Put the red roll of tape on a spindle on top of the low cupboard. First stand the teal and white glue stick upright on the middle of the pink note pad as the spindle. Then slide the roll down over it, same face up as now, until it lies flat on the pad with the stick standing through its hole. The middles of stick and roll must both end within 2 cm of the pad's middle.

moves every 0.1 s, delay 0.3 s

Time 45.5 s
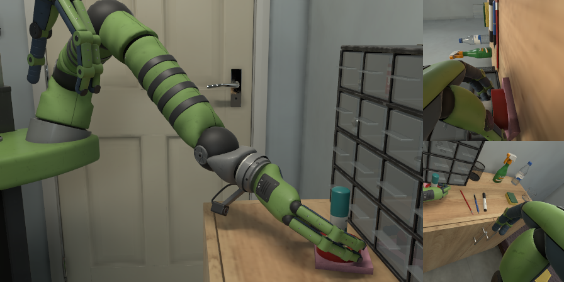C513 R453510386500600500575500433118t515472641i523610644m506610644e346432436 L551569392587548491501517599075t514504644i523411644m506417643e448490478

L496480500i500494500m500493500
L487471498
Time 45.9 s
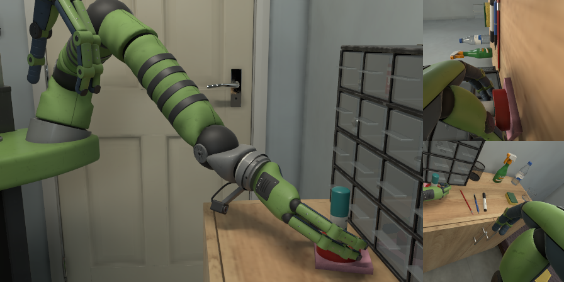C513 R453510386500600500575500433118t515472641i523610644m506610644e346432436 L551569392587548491501517599081t515507644i523411644m506411644e448490478

L453469490
L450472489
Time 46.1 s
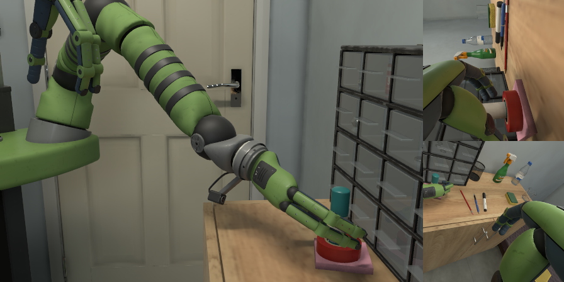C513 R453510386500600500575500433118t515472641i523610644m506610644e346432436 L550564392587548490501517599089t515511643i523407644m506407643e446486479

L453475490
L463480493
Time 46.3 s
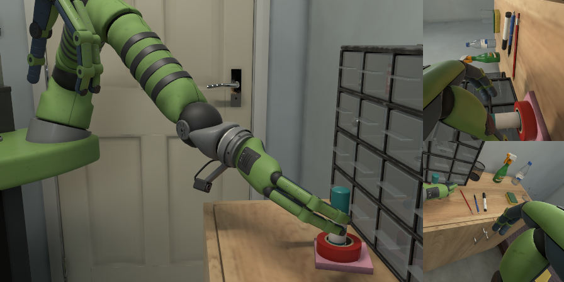C513 R453510386500600500575500433118t515472641i523610644m506610644e346432436 L542557390587548490502517598090t515512643i523407644m506407643e441481478

L474485495
L487492499
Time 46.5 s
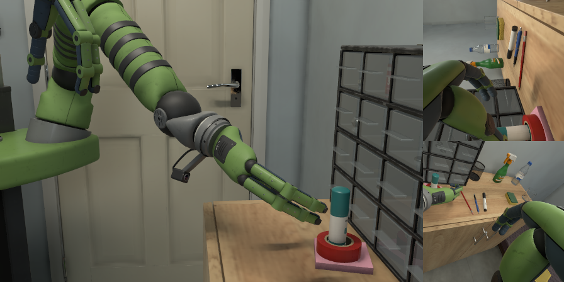C513 R453510386500600500575500433118t515472641i523610644m506610644e346432436 L535553388587548490502517598090t515512643i523407644m506407643e433476477

hold
hold
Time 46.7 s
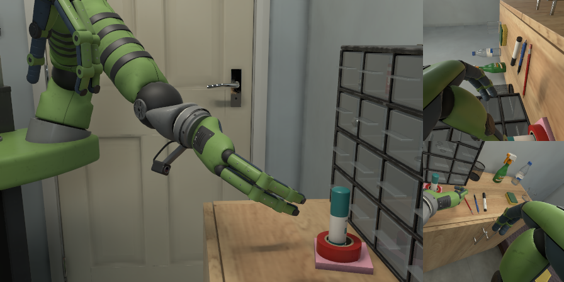C513 R453510386500600500575500433118t515472641i523610644m506610644e346432436 L527550386587548490502517598090t515512643i523407644m506407643e426473476

hold
hold
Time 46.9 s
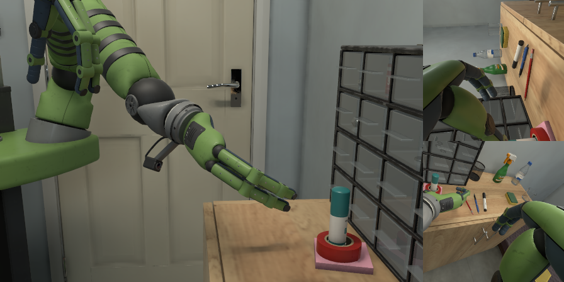C513 R453510386500600500575500433118t515472641i523610644m506610644e346432436 L524548386587548490501517599090t515512643i523407644m506407643e423472476

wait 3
L499499501
hold
hold
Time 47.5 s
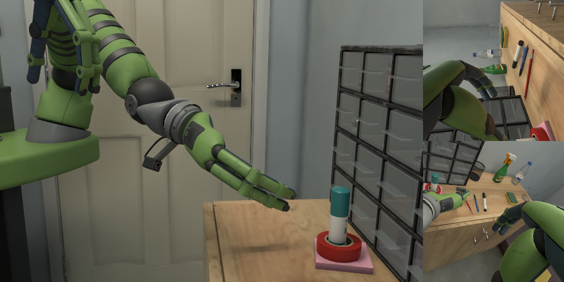C513 R453510386500600500575500433118t515472641i523610644m506610644e346432436 L524548386587548491501517599090t515512643i523407644m506407643e423472476

hold
hold
hold
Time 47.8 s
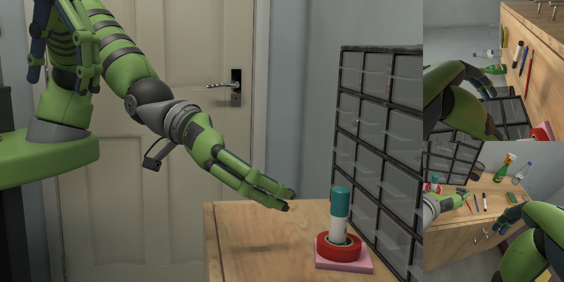C513 R453510386500600500575500433118t515472641i523610644m506610644e346432436 L524548386587548491501517599090t515512643i523407644m506407643e422472476

hold
hold
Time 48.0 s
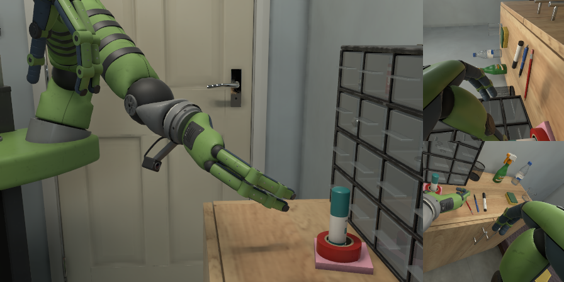C513 R453510386500600500575500433118t515472641i523610644m506610644e346432436 L524548386587548491501517599090t515512643i523407644m506407643e422472476

hold
hold
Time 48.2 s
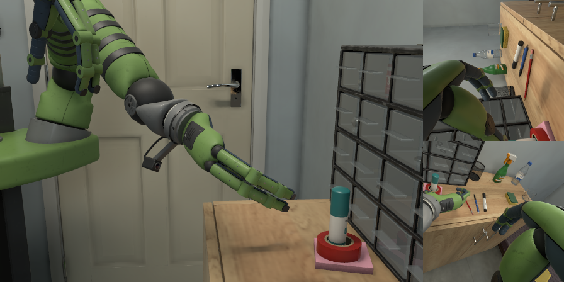C513 R453510386500600500575500433118t515472641i523610644m506610644e346432436 L524548386587548491501517599090t515512643i523407644m506407643e422472476

done
